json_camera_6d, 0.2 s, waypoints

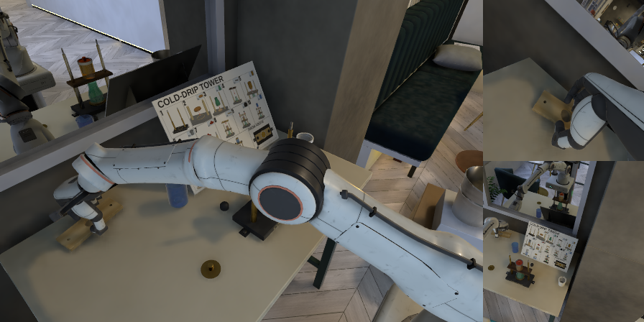R -423 174 841, -2 77 64, -85 -35 39, 30, tips 23 30 159, 23 101 157, 9 62 98, -14 58 87, -30 57 79. Base. Camera 689, 2 -77 -64
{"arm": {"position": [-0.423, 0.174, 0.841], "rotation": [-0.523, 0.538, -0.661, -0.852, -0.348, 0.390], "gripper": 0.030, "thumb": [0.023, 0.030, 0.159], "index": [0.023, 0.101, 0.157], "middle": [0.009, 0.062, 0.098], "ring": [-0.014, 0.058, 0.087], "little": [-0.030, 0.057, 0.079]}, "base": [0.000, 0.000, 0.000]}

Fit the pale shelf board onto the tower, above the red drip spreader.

{"arm": {"position": [-0.424, 0.167, 0.835], "rotation": [-0.523, 0.538, -0.661, -0.852, -0.349, 0.390], "gripper": 0.015, "thumb": [0.023, 0.039, 0.156], "index": [0.024, 0.093, 0.154], "middle": [0.009, 0.063, 0.095], "ring": [-0.014, 0.059, 0.084], "little": [-0.030, 0.058, 0.077]}, "base": [0.000, 0.000, 0.000]}
